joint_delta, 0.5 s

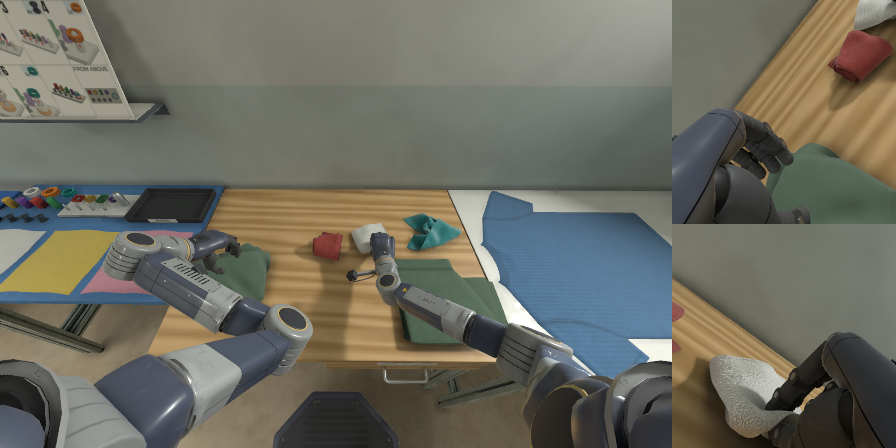R joints 40 38 -103 66 -55 -43 113, 617 -132 159, 61 -1 -79, 79 -1 61, 2, tips 10 29 123, 21 44 124, 7 49 127, -13 48 122, -28 49 109. L joints -28 41 80 107 1 -105 -77, 459 291 294, 8 -3 -100, -90 43 -8, 40, tips 15 -19 124, 21 -74 126, 4 -74 125, -13 -75 122, -27 -77 109. Torso joints 648. Base. Head 0 49. Camera 112 0 846, 66 0 -75, 0 -100 0

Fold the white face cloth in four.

R522484480506476494511498t509532488i498483491m498489493r500500499l500500500 Lt500500500i500500500m500500500r500500500l500500500 B500500500 E500500
